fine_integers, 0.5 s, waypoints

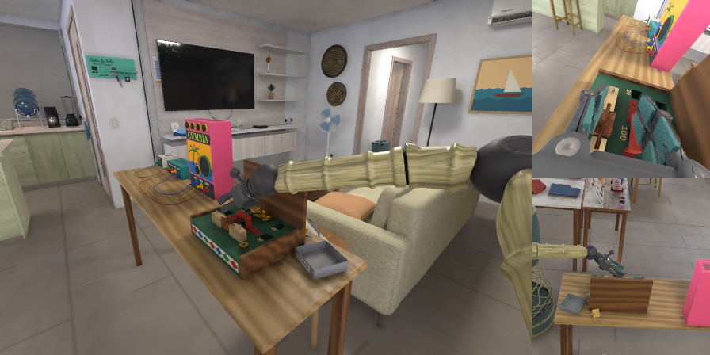R 915 -28 98, 71 42 -57, 50 -86 0, 51. Base. Camera 142 -16 432, 94 -16 -30, -17 -99 0
91550,-2827,9837,-24929,-6741,-13128,5149,0,0,0

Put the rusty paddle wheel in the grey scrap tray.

90458,-1265,8864,-24981,-6756,-13040,5148,-6,0,0
